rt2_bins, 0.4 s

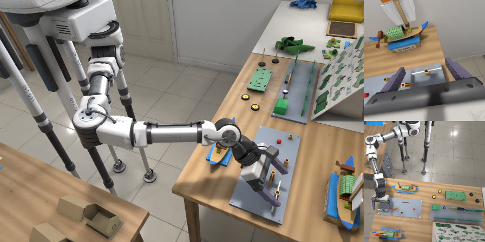R 919 -197 110, 72 -2 -69, -4 -100 0, 102. Base. Camera 874 -643 744, -35 64 -68, 91 41 -8

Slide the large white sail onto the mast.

0 131 127 114 128 128 128 18 128 128 128
